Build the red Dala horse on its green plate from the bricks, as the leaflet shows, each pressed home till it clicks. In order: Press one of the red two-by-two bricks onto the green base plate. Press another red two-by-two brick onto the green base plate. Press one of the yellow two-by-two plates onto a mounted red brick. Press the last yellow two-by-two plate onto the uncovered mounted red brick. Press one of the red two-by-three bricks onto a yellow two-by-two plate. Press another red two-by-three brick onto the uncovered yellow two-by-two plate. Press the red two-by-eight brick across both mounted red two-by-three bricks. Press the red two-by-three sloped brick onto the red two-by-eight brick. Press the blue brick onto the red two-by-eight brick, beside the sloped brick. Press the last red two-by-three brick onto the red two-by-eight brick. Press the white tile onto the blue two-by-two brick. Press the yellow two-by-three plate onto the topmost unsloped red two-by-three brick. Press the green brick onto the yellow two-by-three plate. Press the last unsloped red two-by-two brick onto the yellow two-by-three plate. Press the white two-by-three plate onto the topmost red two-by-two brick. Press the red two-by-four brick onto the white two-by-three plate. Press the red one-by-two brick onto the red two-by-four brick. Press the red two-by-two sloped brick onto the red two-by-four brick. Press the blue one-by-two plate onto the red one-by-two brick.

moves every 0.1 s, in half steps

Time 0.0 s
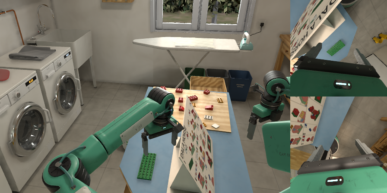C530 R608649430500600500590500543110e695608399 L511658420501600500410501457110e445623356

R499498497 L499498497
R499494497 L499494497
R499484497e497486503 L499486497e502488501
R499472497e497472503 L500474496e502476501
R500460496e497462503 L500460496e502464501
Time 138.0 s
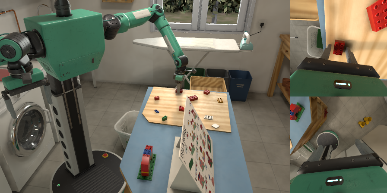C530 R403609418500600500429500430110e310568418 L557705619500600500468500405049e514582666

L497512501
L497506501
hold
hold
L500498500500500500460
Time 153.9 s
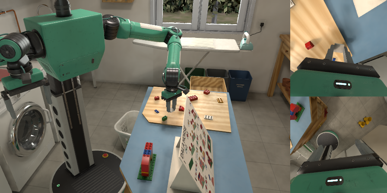C530 R402609418500600500429500430110e310568418 L529687530501600499420500440031e540608620

L384484473502530501500
L404480432502534501500
L436480397500538500500e514522377
L462482379499540502500e510510367
L478480372499542502500e501506366
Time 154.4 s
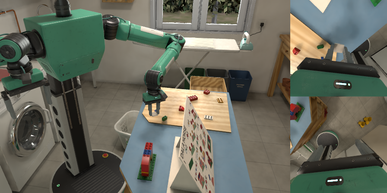C530 R402609417500600500429500430110e310568418 L508682510500600500405500469031e543613595

L482478371500542500500
L481480373498542499500
L480480373498540499500
L480484371498534499500
L482488371498530499500
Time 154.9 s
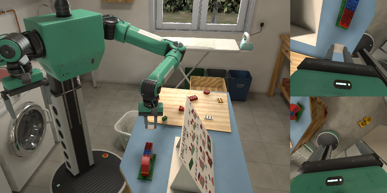C530 R402609417500600500429500430110e310568418 L503678478500600501400500503031e537613561

L482500378498522499500
L481514390498514499500
L486526418
L491532443
L498528471
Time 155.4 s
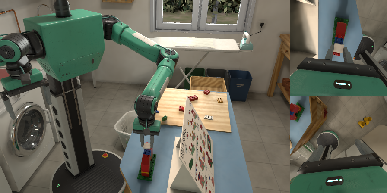C530 R402609417500600500429500430110e310568418 L498681449500600501402500518031e525614537

L500520489
hold
hold
hold
hold
hold
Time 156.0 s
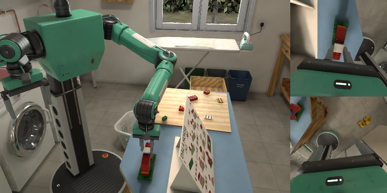C530 R402609417500600500429500430110e310568418 L498684446500600500401500517031e523616536

hold
L500498504
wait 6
L501500503
L501502503
L500502504502502501500
L500502504
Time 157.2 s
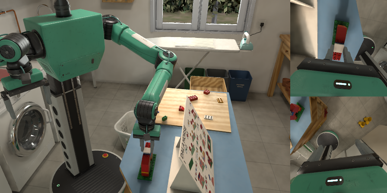C530 R402609417500600500429500430110e310568418 L498685447500600501402500518031e523616536

L499502502500500500500
L499504502
L499508502
L500510504
L500514504
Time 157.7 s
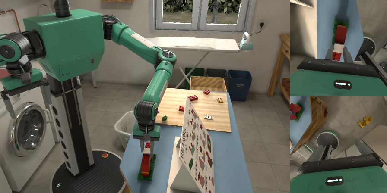C530 R402609417500600500429500430110e310568418 L498686447500600500402500518031e523616536

L500518504
L500516504
hold
hold
L500508504
L500502504
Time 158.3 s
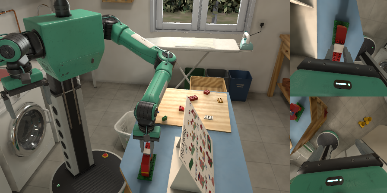C530 R402609417500600500429500430110e310568418 L498686447500600500402500518031e523617535

L500500504
L500498504500500500518
hold
hold
L499498502
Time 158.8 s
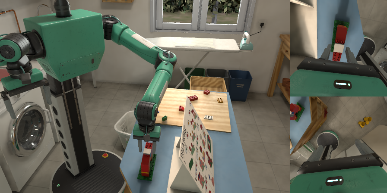C530 R402609417500600500429500430110e310568418 L498686447500600500402500518049e523616536

L499496502
L501482509
L504468518
L508470548
L515480580
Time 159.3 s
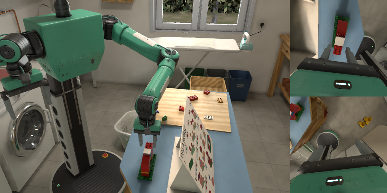C530 R402609417500600500429500430110e310568418 L499681453500600500402500518049e527614540

L519490608
L522496624500498500500
L525502631
L528504630502496501500
L529504628
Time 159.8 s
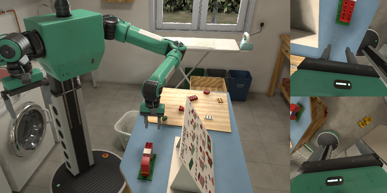C530 R402609417500600500429500430110e310568418 L506681485501600500401501516049e540613568

L531504627502496501500
L532506630
L532506630499496502500e510476628
L536504627499496502500
L541504622502496501500
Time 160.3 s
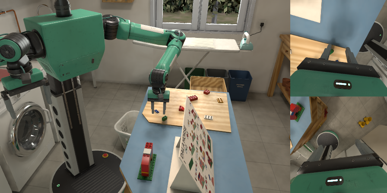C530 R402609417500600500429500430110e310568418 L514682516500600499401500513049e543608603

L555506615502496501500
L573508602500496500500
L591508588500496500500
L602510575502496501500
L608508566502494501500
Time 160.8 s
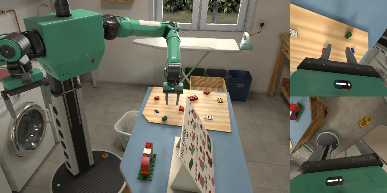C530 R402609418500600500429500430110e310568418 L539685543499600500400499509049e538601630

L612508561
L612508559501496498500e489484528
L612508561501496498500e493484519
L612508561498496499500
L610508559498496499500
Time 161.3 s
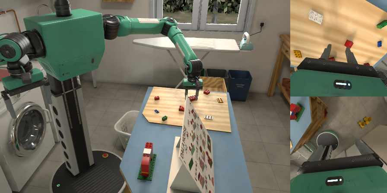C530 R402609418500600500429500430110e310568418 L569688559499600500400499504049e535597638

L610508559500496500500
L612508559501496498500
L612508559501496498500
L610508559
L610510561500498500500
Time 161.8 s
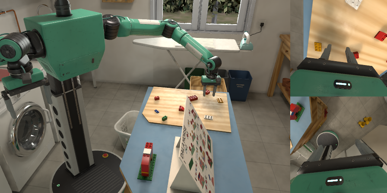C530 R402609418500600500429500430110e310568418 L600690575499600500400499501049e536599635

L607512557
L591518549e518522441
L569522537
L542524520
L516524508
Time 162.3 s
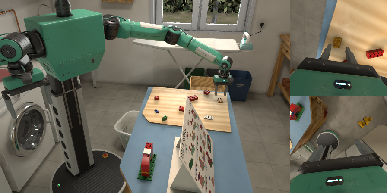C530 R403609418500600500429500430110e310568418 L619696585499600499400499501049e540606621

L503514503
hold
hold
hold
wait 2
L497496497
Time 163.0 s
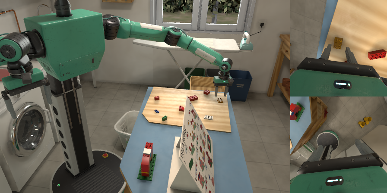C530 R402609418500600500429500430110e310568418 L620698586500600500400500501049e540607620

L495496496
hold
hold
hold
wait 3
L502510501
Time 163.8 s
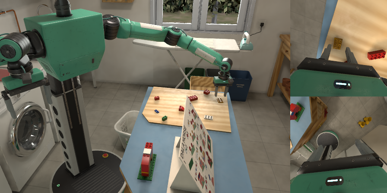C530 R402609418500600500429500430110e310568418 L620698585500600500400500501049e540607620

L504520501
L502528501
L502528501501500498500
L499524502
L497518501
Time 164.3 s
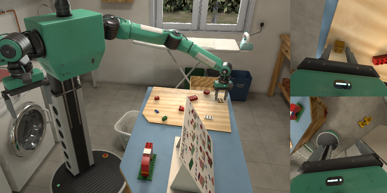C530 R403609418500600500429500430110e310568418 L621705585500600500400500501049e540611615

L497512501
L496506499
hold
hold
L497496501500500500460
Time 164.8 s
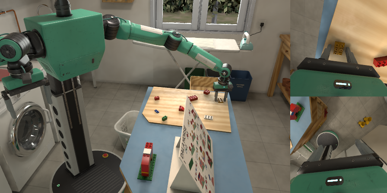C530 R402609418500600500429500430110e310568418 L621707585500600500400500501049e540613614

L497496501500500500460
L497498501500500500460
L497498501500500500490
L497498501500500500490
L497498501500500500490
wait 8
L497480501
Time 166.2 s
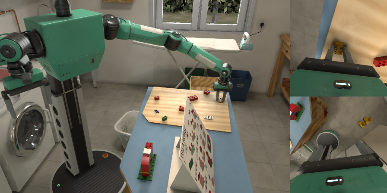C530 R402609418500600500429500430110e310568418 L621707585500600500400500501031e540613614

L494458500
L479438492
L458432482
L426440464
L399458449500502500500
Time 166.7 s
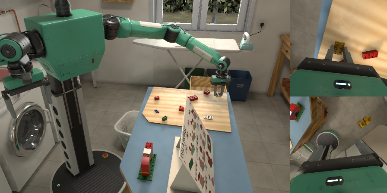C530 R402609418500600500429500430110e310568418 L612693581500600500400500501031e539603628

L387472442
L383480441499504502500
L381484440
L381484440499504502500
L381482440e497492507
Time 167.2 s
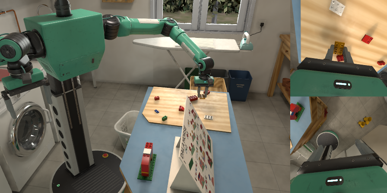C530 R402609418500600500429500430110e310568418 L582688565501600500400501504031e535597639

L381484440499504502500e503492497
L384484439
L384484439500504500500
L383484441500504500500
L383484441499504502500
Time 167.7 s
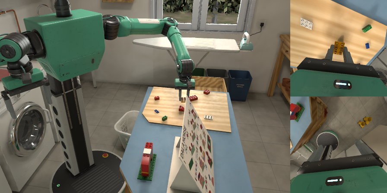C530 R402609417500600500429500430110e310568418 L551684549501600500400501507031e536597636

L384482439499504502500
L387482438499506502500
L395484428500506500500e526518424
L406486415500504500500
L423486398498504499500
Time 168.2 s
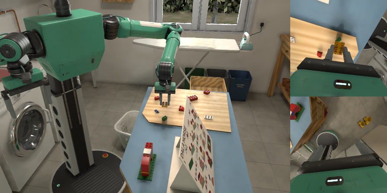C530 R402609418500600500429500430110e310568418 L524680533501600500401501512031e542603619

L439488389499504502500
L455490382499504502500
L462490379498504499500e503516367
L466490376498504499500
L466490376
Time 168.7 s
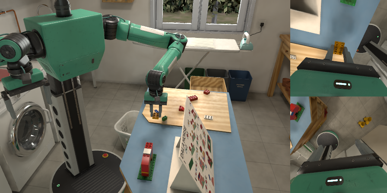C530 R402609417500600500429500430110e310568418 L509677498500600500401500516031e543609584

L467494377498502499500
L469498379498504499500
L473508385
L477518395
L484528419
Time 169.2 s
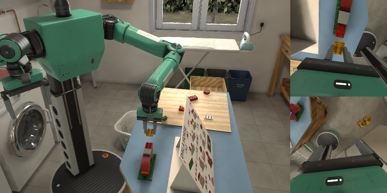C530 R402609417500600500429500430110e310568418 L501678466500600500402500517031e534612553

L491532445
L497528473
L501518492
L501508498
hold
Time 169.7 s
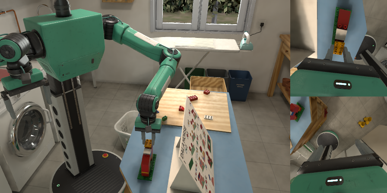C530 R402609417500600500429500430110e310568418 L500684457500600500402500517031e529616545

hold
L500498504
hold
hold
hold
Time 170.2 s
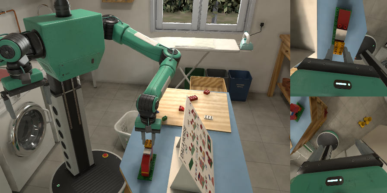C530 R402609417500600500429500430110e310568418 L500685457500600500402500517031e529616545

hold
hold
hold
L500498504
L502498505
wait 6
L498500499
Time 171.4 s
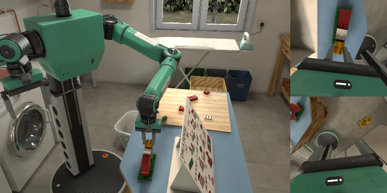C530 R402609417500600500429500430110e310568418 L500685458500600500402500517031e530616546

L498500495503500499500
L498500495
L499500497
hold
L501502503
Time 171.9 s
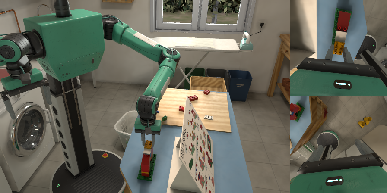C530 R402609417500600500429500430110e310568418 L500685456501600501402500517031e528616544

L500502504
L499504504
L499506502
L499512502
L499516502
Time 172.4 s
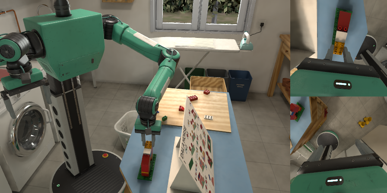C530 R402609418500600500429500430110e310568418 L500686456501600501402501517031e528616544

L499520502
hold
hold
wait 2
L499508504
L499502504
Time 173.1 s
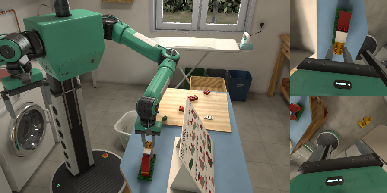C530 R402609417500600500429500430110e310568418 L500687456501600501402501517031e528616543

L499500502
L499498502499500502518
L499498504
hold
hold
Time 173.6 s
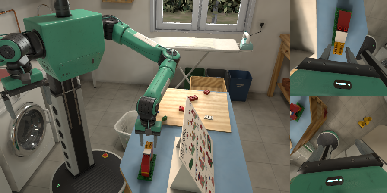C530 R402609417500600500429500430110e310568418 L500687456500600501402500517049e528616544

L500496504
L501482509
L502466518
L510468548500494500500
L513482584500486500500
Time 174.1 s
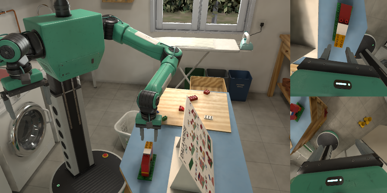C530 R402609417500600500429500430110e310568418 L501681463500600501401500514049e532614548

L511496613500476500500
L504504630500464500500
L498508636500456500500
L492510636500450500500
L489512637500446500500e516504617
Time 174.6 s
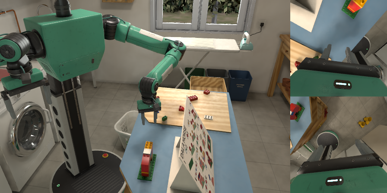C530 R402609417500600500429500430110e310568418 L501683497500600500403500477049e541616578

L493514636500446500500e509500619
L512518633500448500500e501496627
L536522625502450501500e494488628
L568526603502454501500e491478621
L592530580500462500500e487474602
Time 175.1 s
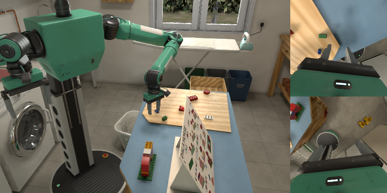C530 R402609418500600500429500430110e310568418 L509688526500600500421500439049e541613612

L588532555500474500500
L571534538502486501500
L544532521
L519528512
L505516504
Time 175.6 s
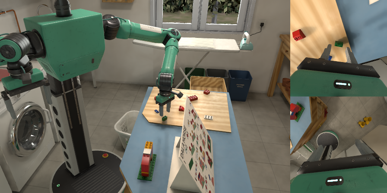C530 R402609417500600500429500430110e310568418 L525697535500600501429500429049e539611622

hold
hold
hold
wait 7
L497510501498500499500
L497522501
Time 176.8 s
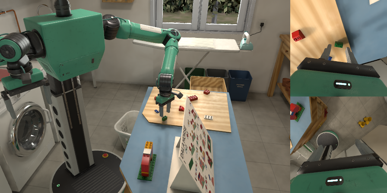C530 R402609417500600500429500430110e310568418 L525698535500600500429500429049e538612622

L497530501500502500500
L499530502
L497526501
L497520501
L499512502
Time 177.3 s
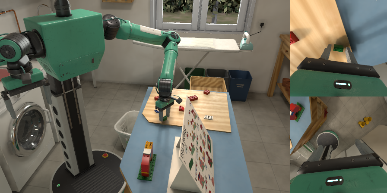C530 R402609417500600500429500430110e310568418 L525705535500600500428500430049e538615620

L499506502
hold
hold
L499498502498500499460
L499498502498500499460
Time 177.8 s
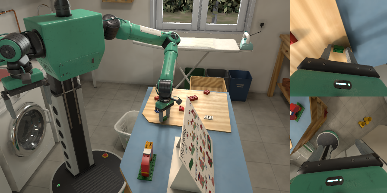C530 R402609417500600500429500430110e310568418 L525707535500600500428500430041e538615621

L499498502500500500460
hold
hold
hold
L499480502
L496458499
